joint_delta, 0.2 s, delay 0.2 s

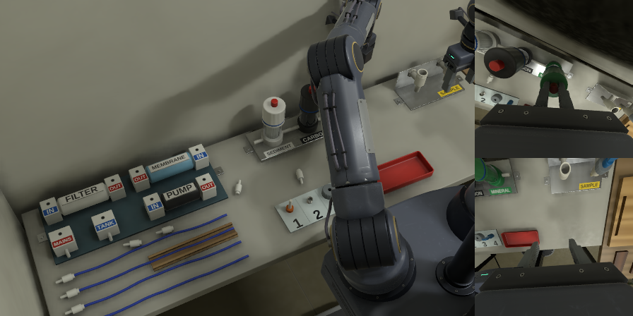R joints -41 13 -50 115 -12 55 -1, 371 -272 223, 0 0 -100, 0 -100 0, 60. L joints -25 65 14 57 -31 72 65, 551 -80 163, 0 -1 -100, 34 -94 1, 18. Torso joints 569. Base. Camera -337 638 1281, 55 -24 -80, -41 -91 0

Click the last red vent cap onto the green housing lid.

R498497500499498503502500 L497502497496500508500509 T499 B500500500
